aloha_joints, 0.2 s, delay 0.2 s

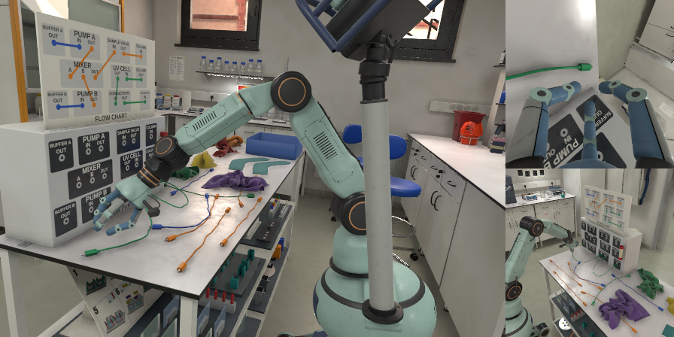R joints -20 19 98 49 19 -69, 575 289 71, 49 49 -73, 52 51 69, 32, tips 0 -24 146, 20 13 146, -21 12 147. Torso joints 145. Base. Camera 10 928 455, 27 -93 -25, -95 -29 8
[-0.352, 0.337, 1.703, 0.856, 0.325, -1.196, 0.22, 0.000, -0.024, 0.146, 0.020, 0.013, 0.146, -0.021, 0.012, 0.147, 0.145, 0.000, 0.000, 0.000]

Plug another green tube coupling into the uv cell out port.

[-0.346, 0.434, 1.623, 0.930, 0.435, -1.395, 0.22, 0.000, -0.024, 0.146, 0.020, 0.013, 0.146, -0.020, 0.012, 0.147, 0.145, 0.000, 0.000, 0.000]
